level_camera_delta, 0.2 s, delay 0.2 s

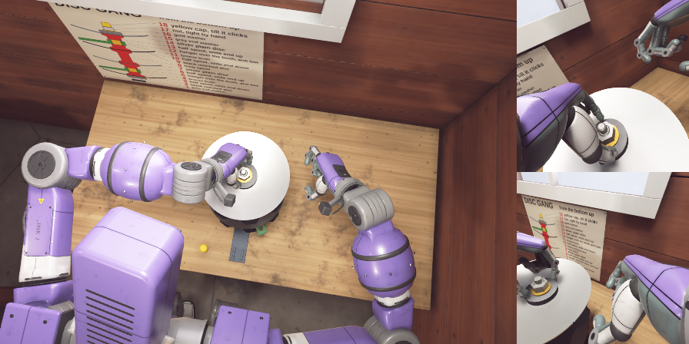R 113 969 247, -46 89 2, -2 -3 100, 31, tips 16 15 107, 16 79 107, 6 44 75, -10 40 66. L -35 1000 265, 23 97 -10, -41 0 -91, 31, tips 15 -15 124, 15 -78 125, 6 -44 75, -10 -40 66. Base. Camera 1349, 0 97 26, 100 0 0

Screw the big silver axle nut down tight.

R500500500500500500501t500500500i500500500m500500500r500500500 L500500500500500500490t500493500i500507500m500500500r500500500 B500500500
